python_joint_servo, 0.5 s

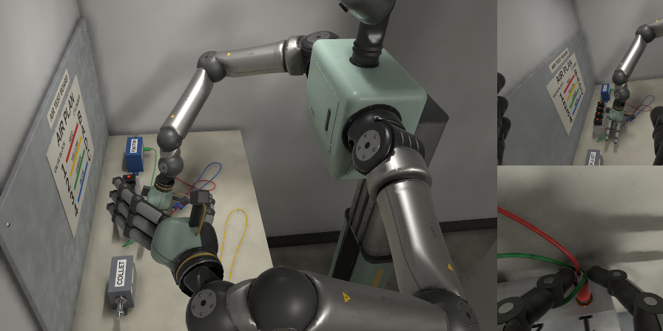R joints 73 30 -108 85 -45 -25 51, 602 -129 926, 35 9 -93, 1 99 10, 11, tips 0 -14 145, 23 102 129, 0 15 148, -23 103 129. L joints 28 79 2 93 -59 62 130, 510 360 1484, 28 -96 -10, -91 -23 -34, 126, tips 0 76 145, 23 -74 147, 0 -74 147, -23 -74 147. Torso joints 937. Base. Camera 472 839 1939, -15 -76 -63, -99 15 5
right.servo_j([1.278, 0.515, -1.888, 1.481, -0.777, -0.438, 0.885])
right.gripper.move(0.011)
right.move_thumb(0.000, -0.014, 0.145)
right.move_index(0.023, 0.102, 0.129)
right.move_middle(0.000, 0.015, 0.148)
right.move_ring(-0.023, 0.103, 0.129)
left.servo_j([0.481, 1.382, 0.037, 1.626, -1.036, 1.088, 2.276])
left.gripper.move(0.126)
left.move_thumb(0.000, 0.076, 0.145)
left.move_index(0.023, -0.074, 0.147)
left.move_middle(0.000, -0.074, 0.147)
left.move_ring(-0.023, -0.074, 0.147)
torso.move(0.937)
base.move(0.000, 0.000, 0.000)

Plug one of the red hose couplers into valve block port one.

right.servo_j([1.283, 0.500, -1.880, 1.438, -0.781, -0.412, 0.867])
right.gripper.move(0.000)
right.move_thumb(0.000, 0.013, 0.130)
right.move_index(0.023, 0.096, 0.134)
right.move_middle(0.000, -0.026, 0.122)
right.move_ring(-0.023, 0.096, 0.135)
left.servo_j([0.496, 1.384, 0.016, 1.623, -1.028, 1.089, 2.279])
